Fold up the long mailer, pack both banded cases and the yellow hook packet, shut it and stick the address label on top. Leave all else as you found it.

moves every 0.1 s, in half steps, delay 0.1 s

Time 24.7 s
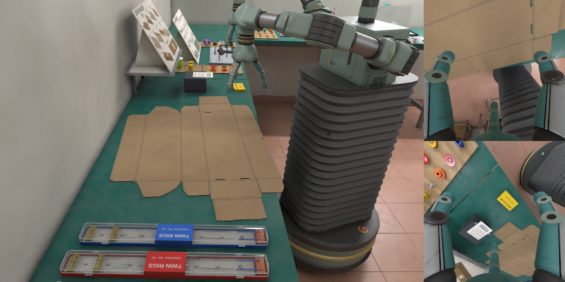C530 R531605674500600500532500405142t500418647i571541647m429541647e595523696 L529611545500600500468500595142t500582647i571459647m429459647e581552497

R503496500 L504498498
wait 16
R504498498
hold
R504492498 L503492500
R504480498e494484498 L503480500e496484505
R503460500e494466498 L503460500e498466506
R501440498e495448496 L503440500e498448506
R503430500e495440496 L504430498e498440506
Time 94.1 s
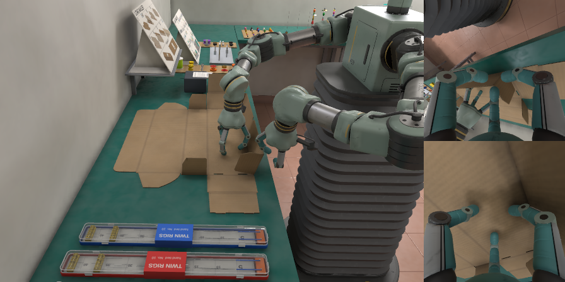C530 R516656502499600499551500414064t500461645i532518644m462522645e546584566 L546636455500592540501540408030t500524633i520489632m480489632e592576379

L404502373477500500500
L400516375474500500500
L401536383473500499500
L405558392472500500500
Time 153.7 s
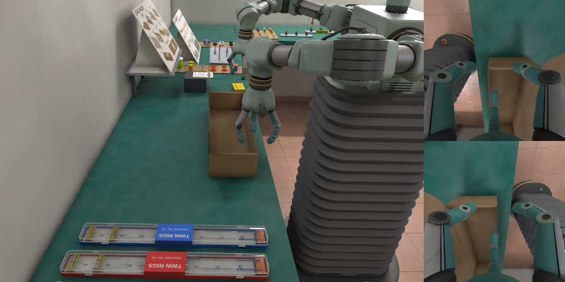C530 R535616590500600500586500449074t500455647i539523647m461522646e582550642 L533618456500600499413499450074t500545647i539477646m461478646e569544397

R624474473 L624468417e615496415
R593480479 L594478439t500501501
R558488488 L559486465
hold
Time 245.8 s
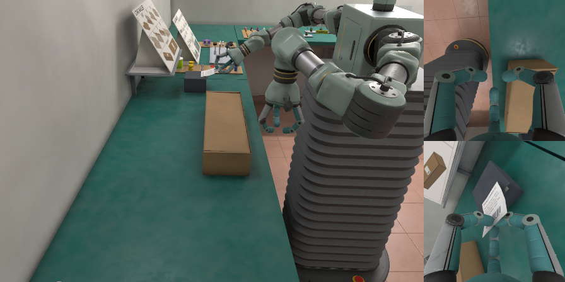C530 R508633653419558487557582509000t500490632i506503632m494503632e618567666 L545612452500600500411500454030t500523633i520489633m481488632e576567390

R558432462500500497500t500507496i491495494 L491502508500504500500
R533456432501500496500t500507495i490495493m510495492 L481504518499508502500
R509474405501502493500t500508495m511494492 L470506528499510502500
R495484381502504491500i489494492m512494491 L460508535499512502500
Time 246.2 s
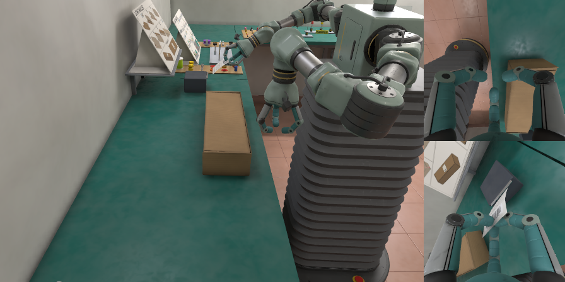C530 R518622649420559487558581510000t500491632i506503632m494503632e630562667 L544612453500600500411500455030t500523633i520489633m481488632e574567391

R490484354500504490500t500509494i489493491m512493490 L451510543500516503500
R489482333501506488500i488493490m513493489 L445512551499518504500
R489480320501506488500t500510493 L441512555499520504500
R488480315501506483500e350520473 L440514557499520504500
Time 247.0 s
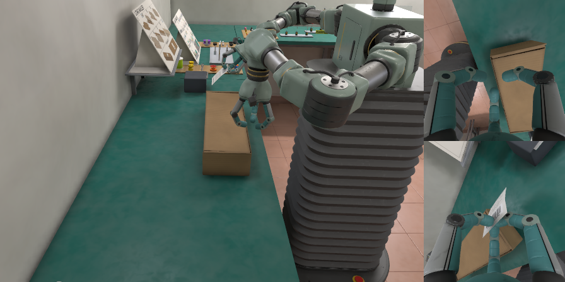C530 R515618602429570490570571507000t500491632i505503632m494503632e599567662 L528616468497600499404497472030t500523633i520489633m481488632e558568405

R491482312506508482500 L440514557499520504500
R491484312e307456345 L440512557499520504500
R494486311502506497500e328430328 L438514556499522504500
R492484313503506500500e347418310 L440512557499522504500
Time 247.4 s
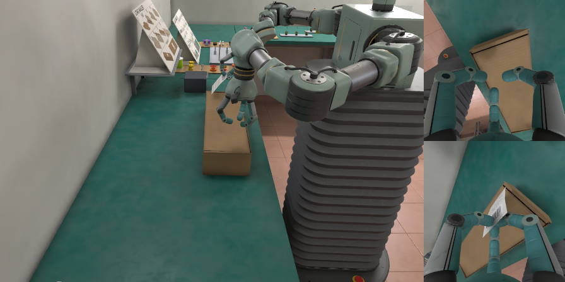C530 R513617573437578494578563505000t500491632i505503632m494503632e569565644 L518619477494600499402494483030t500523633i520489633m481488632e551569414

R492484313504506495500e371436306 L438512558501522506500
R492482313502506491500e396440296 L438512558499520507500
R492484313503506487500e418456300 L438514558499520507500
R494486347501504488500e447466335 L452512548499516504500
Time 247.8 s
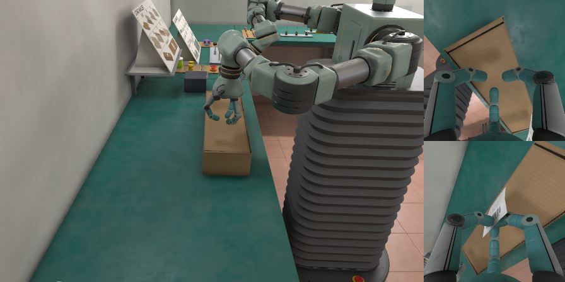C530 R511615545439579497579561503000t500491632i505503632m494503632e547553615 L508621485492600500401492494030t500523633i520489633m481488632e545569423

R498488399e471484395 L468504531
hold
R505496484498500499500
R502496497
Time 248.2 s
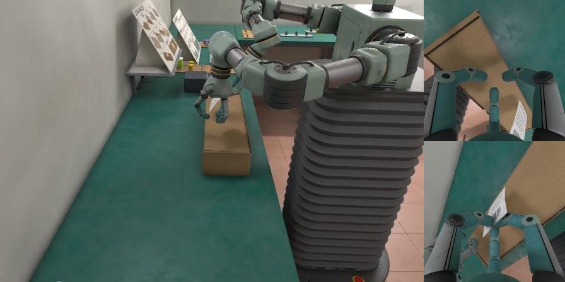C530 R510613526443582499582557503000t500491632i505503632m494503632e541549595 L501623491491600500400491501030t500523633i520489633m481488632e541570430

Rm513492489
hold
hold
hold
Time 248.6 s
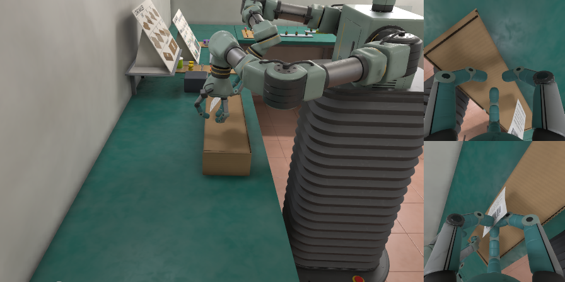C530 R510613526443582499582557502000t500491632i505503632m494503632e540549594 L501623491490600500400490501030t500523633i520489633m481488632e541570430

R503498502 L503498502
L505496504
R503498505
hold
hold
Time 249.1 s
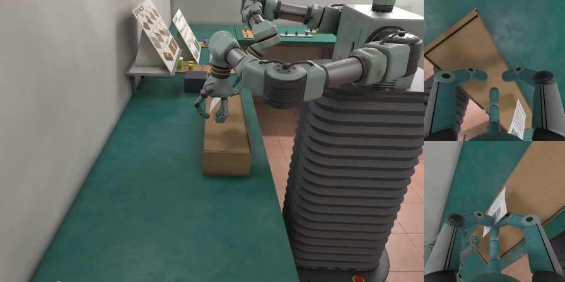C530 R510613526443582499582557502000t500491632i505503632m494503632e541549594 L501623491490600500400490501030t500523633i520489633m481488632e541570430

hold
R502500501
R502518504
R501536508e498520506
R504544508e498520503
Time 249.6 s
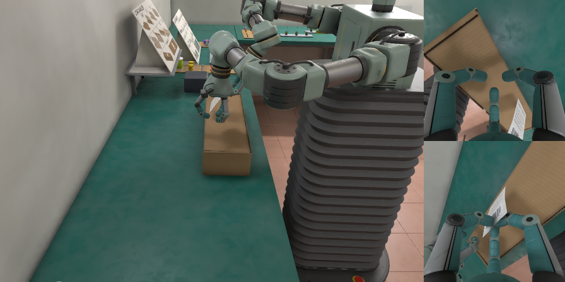C530 R510614526443582499582557502000t500491632i505503632m494503632e541549595 L501623491490600500400490501030t500523633i520489633m481488632e541570430

R508542506e498514493 L501500506
R522540505e497516490 L496506528
R534542502499500502500e496520492 L491512554500502497500
R544548502i487492489e496518486 L485516577
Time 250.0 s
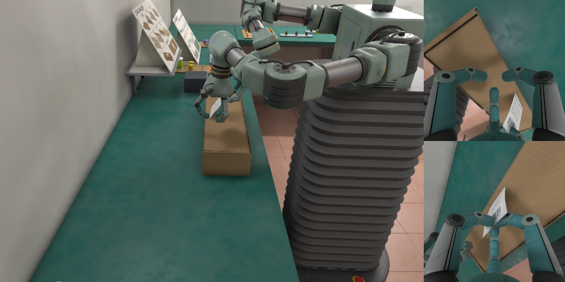C530 R511621527443582499582557502000t500491632i505503632m495503632e540552594 L501623492490600500400490501030t500523633i520489633m481488632e541570431

R544554502e495516478 L485520590499502494500
R540560504e495522478 L491526605499500494500
R532558502 L498532616
R524544501 L506538622500500497500
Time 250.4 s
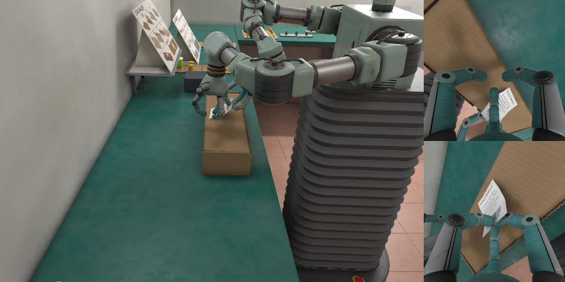C530 R517629527442582499582558502000t500491632i505503632m495503632e539554592 L499626504493600500400493502030t500523633i520489633m481488632e537572443

L509540617501500498500
L513542600
L512540576
L510538546
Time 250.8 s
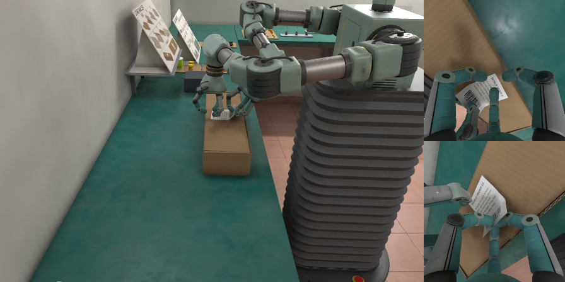C530 R519634527442582498582558502000t500491632i505503632m495503632e539557590 L499633522495600500400495502030t500523633i520489633m481488632e535575459

L507532523
L504522508
hold
Lm498500502
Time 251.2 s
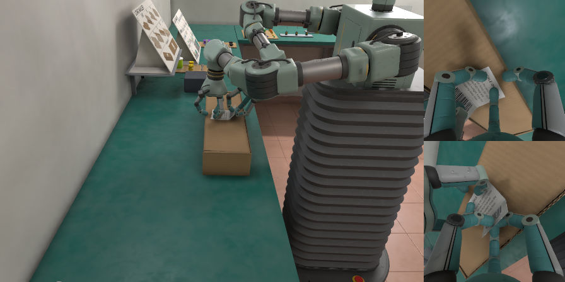C530 R520634527442582498582558502000t500491632i505504632m495503632e539557590 L500638528495600500400495502029t500523633i520489633m482488631e535579464

Li500499500
hold
Lm497500503
Li501498501m496500503
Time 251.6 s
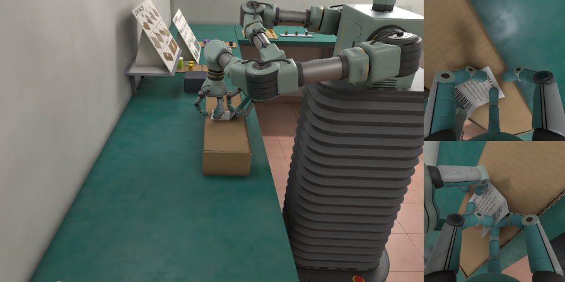C530 R520634527442582498582558502000t500491632i505504632m494503632e539557590 L500638528495600500400495502029t500523633i520489632m482488631e535579465

hold
Rt500505497i493496495m507496495 Li501498502m495500504
Rt500500499i499500500m501500500
Rt500498500i501501500m499501500 Lm495500504
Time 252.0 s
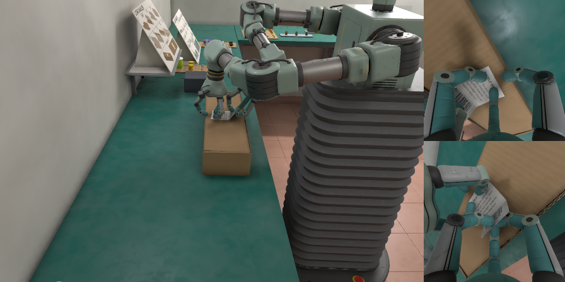C530 R520634527442582498582558502000t500491632i505504632m494503632e539557590 L500638528495600500400495502029t500523633i520489632m482488631e535579465

Rt500497500i503501500m498502500 Li501498502m494500503
Rt500496500i503502499m497502499
Rt500493500i509505500m493504499 Li501498502m494500503
Rt500489501i515508500m488507500 Lm494500504
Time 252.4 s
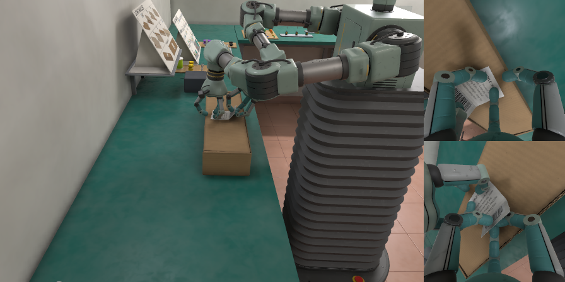C530 R520634527442582498582558502004t500488633i507505632m492505633e539557590 L500638528495600500400495502029t500523633i519489632m481489632e535579465

Rt500491500i517508501 Li502498503
Rt500494501i514507500
Rt500497500i509504500
hold
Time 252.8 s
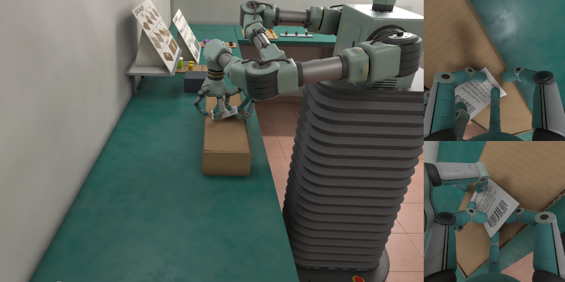C530 R520635527442582498582558502030t500478633i522513632m481511633e539557590 L500638528495600500400495502030t500523633i519487633m479490633e535579465

Li503500502m497498503
Ri501500501 Lm497497503
Rt500499500i499500501
Ri498499501 Li503501501m498497502
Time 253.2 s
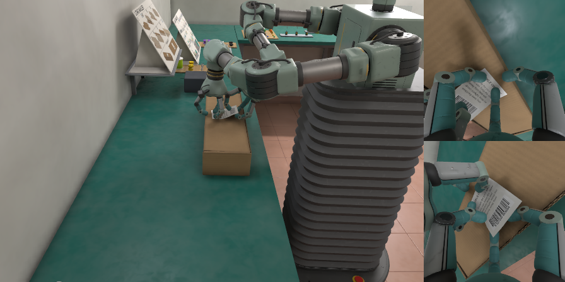C530 R520634527442582498582558502034t500477633i526514632m480512633e539557590 L500638528495600501400495502031t500523633i519487633m479490633e535579465

Ri497498501 Lm498496502
Rt500499499i497498500 Li503501501
Ri496498500 Li503501501m498496502
Ri496498500
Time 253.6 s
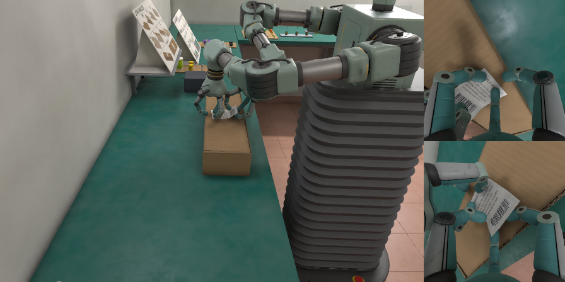C530 R520634528442582499582558502033t500477633i524513633m480512633e539557590 L500638528495600500400495502031t500523633i520488633m479490633e535579465

Rt500499500i495498499 Lm498496502
R506496499
R517494498t500500501i495499498 Lm499496502
R532492498i497500498e499488489
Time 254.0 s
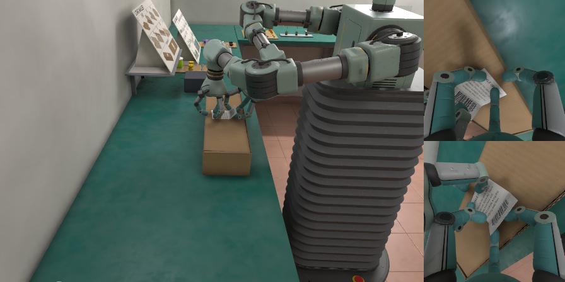C530 R519635528442582498582558502031t500477632i522511634m480512633e539557590 L500638528495600500400495501031t500523633i520488633m479489633e535579465

R551488500e499474476
R563480514501504496500i501500500e500462487
R562466547501510486500
R558452582502516471500 L505500497499500502500
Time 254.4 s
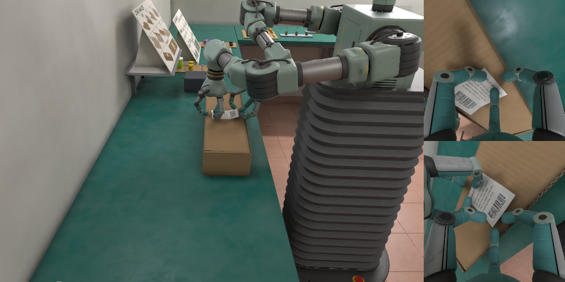C530 R525633528442582498582558502029t500477633i519511632m480512633e539554587 L500638528495600500400495502031t500523633i520489632m480488632e535579465

R551444607504522460500 L511486496i502500502
R548442617504524452500 L524476496499500504500
R547444624503528448500 L548474497500500510500m499497502
R546450626497530449500 L561486497i499500499m501501499
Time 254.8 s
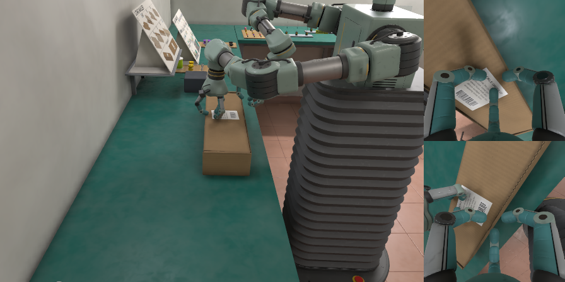C530 R534626541457590505590543494030t500477633i519511632m480512633e542547601 L501637528494600500400494501033t500523633i522489634m479486634e535578464

R546456628492534453500 L554512497501500508500i498500499m501503499e503510477
R544462632489536459500 L535528497m501503498
R541466635487538464500e607498648 L518528499i499500499m501502499
R541468635486538469500 L510510500
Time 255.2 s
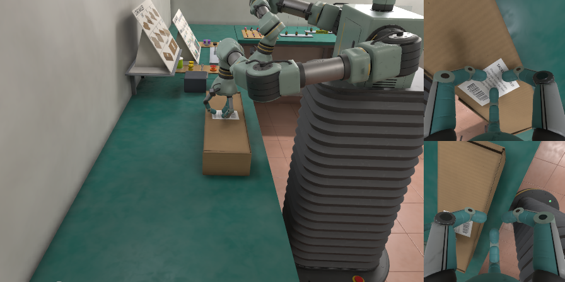C530 R541620561482598507596519478030t500477633i519511632m480512633e553545624 L508637528489599500401489502031t500523633i521489633m479488633e535579460

R541468635486538476500 L511486499499500502500
R543470633488538483500 L524474496499500504500i500498501
R545470633490536490500 L547474496
R542472618495532493500 L561488494501500506500
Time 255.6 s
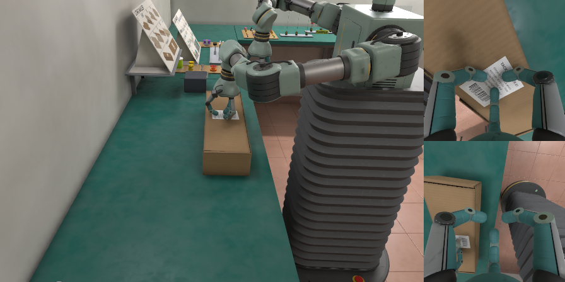C530 R547615582497600502591503458030t500477633i519511632m480512633e572545645 L510637528489599500401489502030t500523633i520489632m480489632e535578460

R532480582 L554514497
L535530497500500503500
L515528497
hold
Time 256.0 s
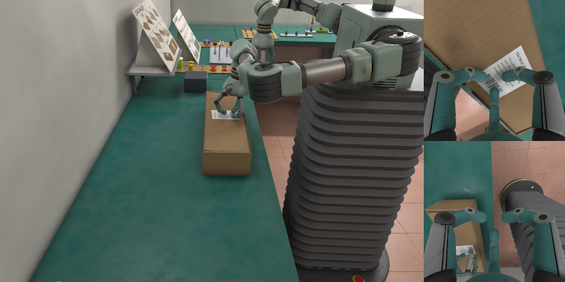C530 R552612597500600499585500447030t500477633i519511632m480512633e588547656 L518637528486599500401486501030t500523633i520488632m480489633e535579458

Li500500501
L502508497
hold
Li501499502m499498502
Li501499503
Lm499497503
hold
Li502498503
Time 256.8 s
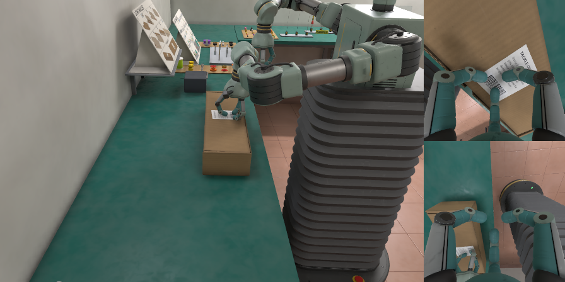C530 R552612597500600500584500446030t500477633i519511632m480512633e589547657 L518638528486599500401486502029t500523633i519489631m480490631e536580458

R501498496 Li502498503
Lm499496503
Li502498504
R501496496 Lm498496504
Li502498504
Lm498496504
